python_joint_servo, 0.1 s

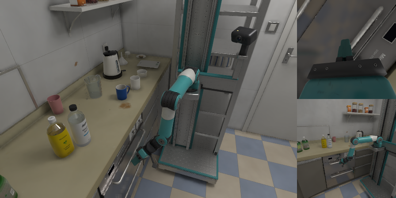R joints 10 84 91 37 -36 -70, 734 -327 653, 55 -59 -59, 70 -6 71, 0. Torso joints 653. Camera 1341 -26 1590, -78 -26 -57, -32 95 0
arm.servo_j([0.171, 1.462, 1.589, 0.647, -0.624, -1.228])
arm.gripper.move(0.000)
torso.move(0.653)

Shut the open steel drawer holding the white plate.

arm.servo_j([0.192, 1.465, 1.578, 0.638, -0.621, -1.248])
